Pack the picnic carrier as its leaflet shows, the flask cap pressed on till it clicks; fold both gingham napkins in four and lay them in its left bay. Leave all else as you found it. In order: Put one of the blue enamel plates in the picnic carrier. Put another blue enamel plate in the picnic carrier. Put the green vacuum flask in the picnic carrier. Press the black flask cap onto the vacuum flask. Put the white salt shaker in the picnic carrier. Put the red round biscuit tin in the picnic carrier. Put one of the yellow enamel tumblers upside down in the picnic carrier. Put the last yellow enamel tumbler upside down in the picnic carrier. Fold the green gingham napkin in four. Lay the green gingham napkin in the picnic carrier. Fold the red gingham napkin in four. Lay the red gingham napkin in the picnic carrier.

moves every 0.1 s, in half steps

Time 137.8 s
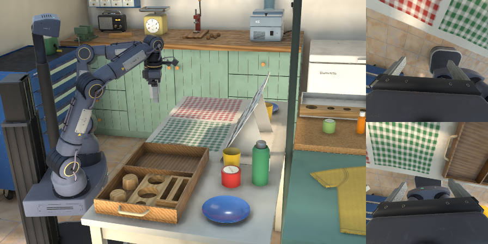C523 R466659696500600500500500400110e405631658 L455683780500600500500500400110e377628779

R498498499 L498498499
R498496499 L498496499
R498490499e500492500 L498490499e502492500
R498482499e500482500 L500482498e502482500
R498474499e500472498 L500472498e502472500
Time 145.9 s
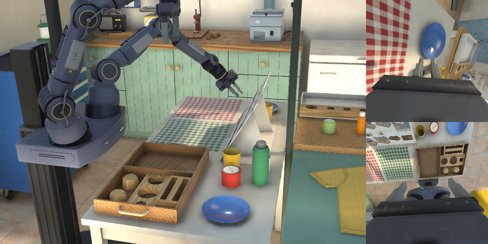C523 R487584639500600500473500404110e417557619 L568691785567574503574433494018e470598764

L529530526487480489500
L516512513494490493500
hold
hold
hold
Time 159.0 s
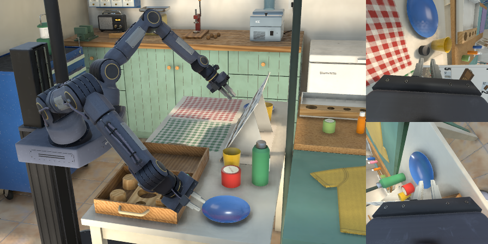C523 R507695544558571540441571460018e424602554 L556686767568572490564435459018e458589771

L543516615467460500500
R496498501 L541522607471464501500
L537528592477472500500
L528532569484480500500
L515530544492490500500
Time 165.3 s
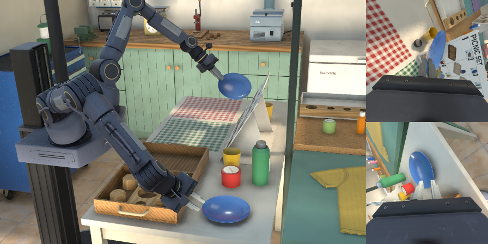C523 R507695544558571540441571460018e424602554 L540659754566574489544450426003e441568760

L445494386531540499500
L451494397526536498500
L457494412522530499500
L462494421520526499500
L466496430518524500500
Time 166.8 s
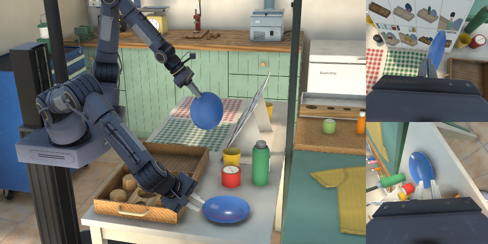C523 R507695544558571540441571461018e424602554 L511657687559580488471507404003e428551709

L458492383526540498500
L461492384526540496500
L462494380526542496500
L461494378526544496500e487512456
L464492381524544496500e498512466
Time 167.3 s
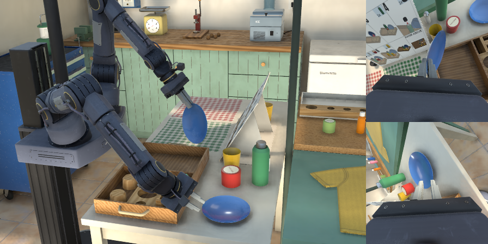C523 R507696544558571540441571461018e424602554 L502655655557581486439530426003e420553692

L465492383524542496500
L464492381524542498500
L465494383524542496500
L465492379524544496500
L464492379526542496500
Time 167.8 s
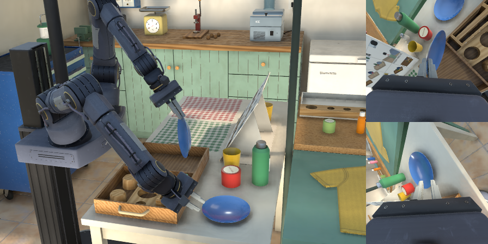C523 R507695544558571540441571461018e424602554 L493654622553583485418545464003e421558681

L465492385524542496500
L465494385524542496500
L464492381524542496500
L464494381524542496500
L467504393522538497500
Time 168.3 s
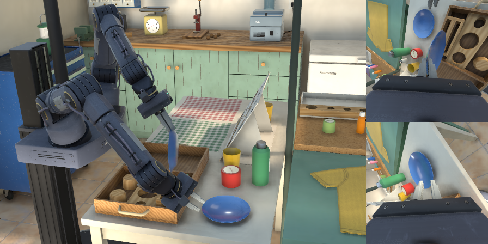C523 R507695544559571540441571461018e424602554 L485653591549586485414551507003e426567667

L470516404518532498500
L474524430510522498500
L482526461504512499500
L489516482
hold
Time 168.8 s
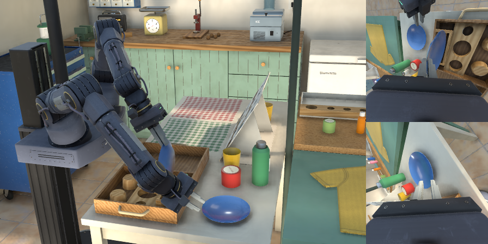C523 R507695544558571540441571460018e424602554 L480659577548586485417550523003e428578656

hold
L499498504
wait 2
L499498504
L500498506
hold
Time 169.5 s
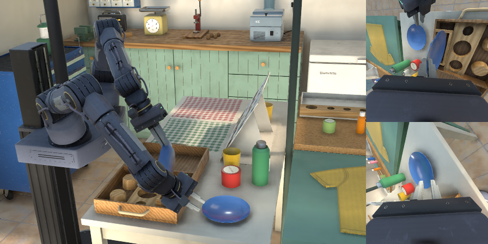C523 R507695544558571540441571461018e424602554 L480659578548586485417550523003e428578656

hold
hold
L499510502500498498500
L497522505497498497500
L495528505
L495526505
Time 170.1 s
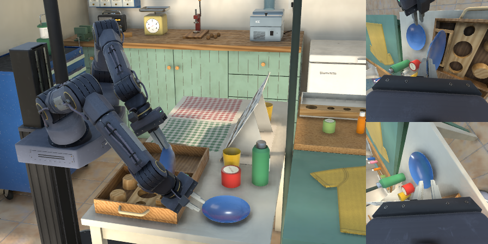C523 R507695544558571540441571461018e424602554 L480663578549586484417552522003e427579655

L495526505500500498500
L495526505
L495524503
L497524503
L497524503
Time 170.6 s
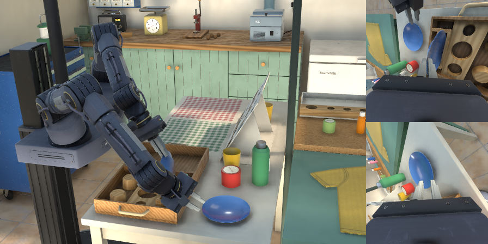C523 R507695544558571540441571461018e424602554 L480670579550585484418553521003e426582652

L499520502
L499512502
hold
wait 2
L497498503500500500514
L497498503500500500512
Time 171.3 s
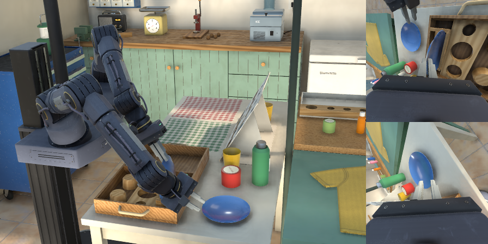C523 R507695544558571540441571461018e424602554 L480673578550585484418552522003e426583651

hold
hold
L499498504
hold
hold
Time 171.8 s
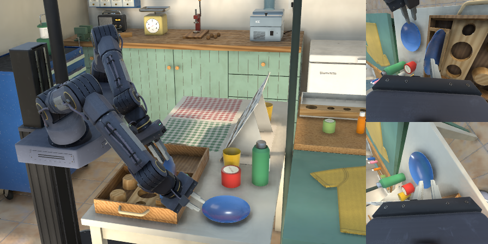C523 R507695544558571540441571461018e424602554 L480673579550585484418552522015e426583651

hold
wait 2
R508514508 L489480505
R516532513 L480464509
R517542516 L476458510
R516542515 L480464509
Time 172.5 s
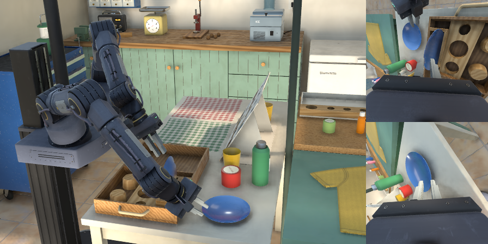C523 R510702546558571540441571461018e426607554 L476667580550585484418552522015e424579654

R518536514 L485478506
R518530514
R518526514
R516520513
R509510510
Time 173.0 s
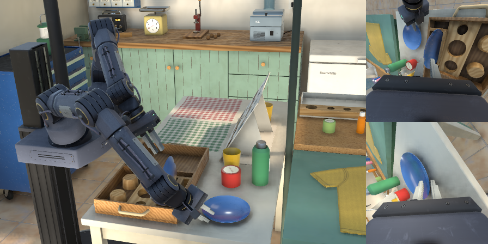C523 R514710549558571540441571461018e431614555 L475665580550585484418552522015e423578655

R503502505
hold
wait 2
R501502506500498498482
hold
hold
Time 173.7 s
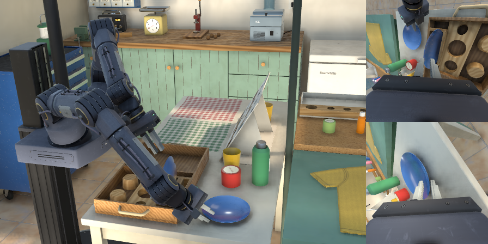C523 R514710549558571540442571460016e431614555 L475665580550585484418552522015e423578655

hold
hold
hold
hold
hold
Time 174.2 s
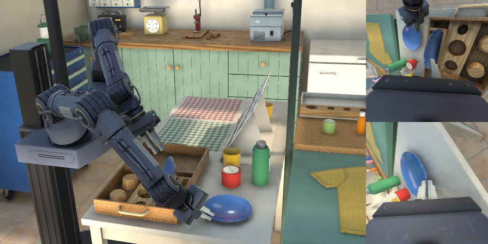C523 R515710550559570540443572460005e431615554 L475665580550585484418552522015e423578655

R496480501
R496460501
R498442500
R498434500e499450519
R501440504
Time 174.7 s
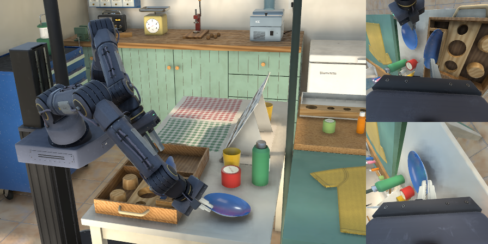C523 R515700549558571540442571460002e429606556 L475665580550585484418552522015e423578655

R499454504
R499474502
hold
R500496502
hold
hold
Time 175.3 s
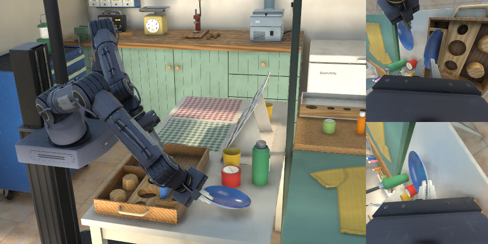C523 R515694549558571540442571460002e429602558 L475665580550585484418552522015e423578655

hold
R495474505489492497500 L509500520
R492452508477480491500 L520502540
R489430513464470488500 L534504568e509472527
R485426516457464486500 L540508585
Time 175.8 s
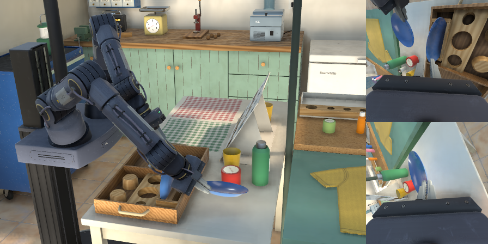C523 R513684551557574535454564439002e426594560 L480666590550585484418552522015e424574659

R485428516455462486500 L547510597
R484436518456460488500 L552512602
R483446521456460490500 L549510595
R481452521456458488500 L545508588
R479460524456458490500 L531506566
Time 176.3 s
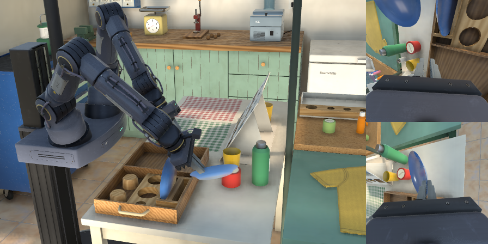C523 R509670555554580524490535407002e419579568 L492669614550585484418552522015e429566669

R479468524455458493500 L521504544
R480472526457458494500 L510502522
R480474526457458494500
R478474526457458494500 L499498502
R478476526458458496500
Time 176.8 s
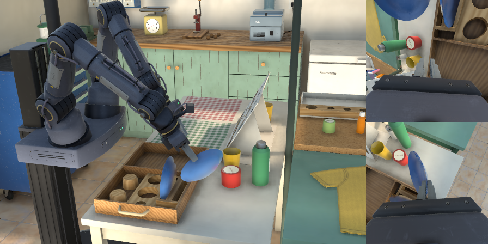C523 R503663561552584511528495404002e412569574 L494670617550585484418552522015e430565672

R478476526459458500500
R480474526459456500500
R480472526457454501500
R478474526459456502500
R478474526458456504500
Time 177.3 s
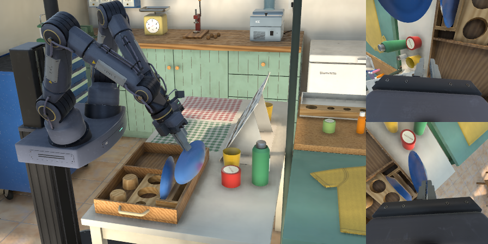C523 R498657567550587499563463432002e406562582 L494670617550585484418552522015e430565672

R478476526458456504500
R478484528460456504500
R477496531462458505500
R477512531468466506500
R480524528476476504500
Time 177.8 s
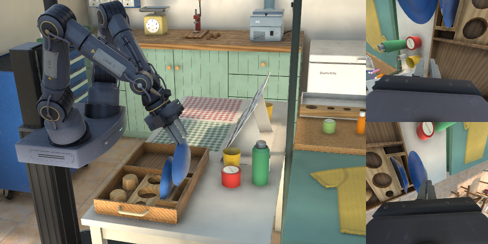C523 R492657574549586487582450473002e402557589 L494670617550585484418552522015e430565672

R488518517
R494506508
R497498503500500502500
R499498502
hold
